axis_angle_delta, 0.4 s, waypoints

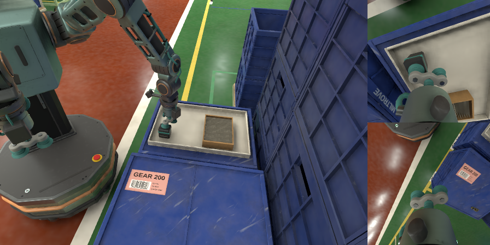R 511 12 760, 0 0 -100, 0 100 0, 40. L 401 436 515, 1 0 -100, -23 97 -1, 40. Camera 950 85 1137, -58 44 -69, 59 81 3

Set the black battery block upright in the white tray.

right position: 0.0 0.0 0.0
left position: 0.6 -0.6 4.5; rotation: 0.04 0.04 -1.00 2.0
